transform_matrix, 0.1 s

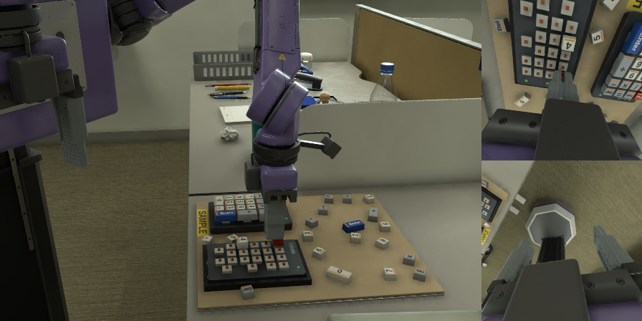R 387 -174 271, 0 0 -100, 0 -100 0, 94. L 463 165 56, 0 0 -100, -64 77 0, 4. Base. Camera 794 -404 466, -52 75 -40, 82 57 -1
right matrix: 1.000 0.001 0.001 0.387 0.001 -1.000 0.001 -0.174 0.001 -0.001 -1.000 0.271; gripper: 0.094
left matrix: -0.767 -0.642 0.000 0.463 -0.642 0.767 0.002 0.165 -0.001 0.002 -1.000 0.056; gripper: 0.004
base: 0.000 0.000 0.000

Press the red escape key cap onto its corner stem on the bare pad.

right matrix: 1.000 0.001 0.001 0.386 0.001 -1.000 0.001 -0.175 0.001 -0.001 -1.000 0.270
left matrix: -0.767 -0.642 -0.001 0.463 -0.642 0.767 0.004 0.165 -0.002 0.003 -1.000 0.052; gripper: 0.007
